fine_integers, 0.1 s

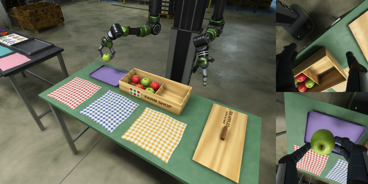R 446 -445 166, 6 -15 -99, -36 92 -16, 57, tips 0 -36 145, 12 39 146, -12 37 147. L 339 263 159, 0 1 -100, 69 72 0, 126, tips 0 75 145, 12 -74 147, -12 -74 147. Base. Camera 1309 396 772, -65 -41 -64, -53 85 0
44560,-44478,16597,-5731,30482,-2458,5657,0,-3554,14489,1152,3895,14647,-1152,3730,14661,33902,26327,15852,-11729,-29109,-66,12610,0,7518,14543,1152,-7409,14653,-1151,-7409,14653,0,0,0

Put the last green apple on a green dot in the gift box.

46325,-38554,16663,-7296,30069,-2284,4160,0,-2232,14215,1152,2742,14470,-1151,2584,14475,33892,26357,15846,-11733,-29115,-47,12610,0,7520,14542,1152,-7410,14652,-1151,-7410,14652,2,3,-2
